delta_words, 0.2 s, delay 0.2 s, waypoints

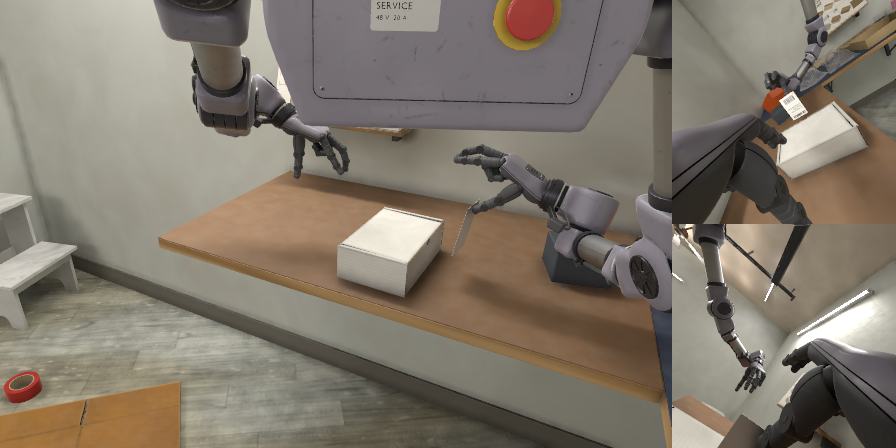R 276 317 876, -77 44 46, -38 -90 23, 96, tips 15 -5 125, 26 106 124, 5 107 126, -11 40 66, -27 38 59. L -33 344 1036, 23 97 -7, -93 24 28, 96, tips 15 12 123, 25 -101 126, 5 -107 125, -11 -40 66, -27 -38 60. Base. Camera 1350, 1 42 91, 100 -2 0

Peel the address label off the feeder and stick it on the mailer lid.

R right 0 close 1t500498499i500500500m500500499l500500500 L near 1t500500500i501496499m500500500r500500500l500500499 B500500500
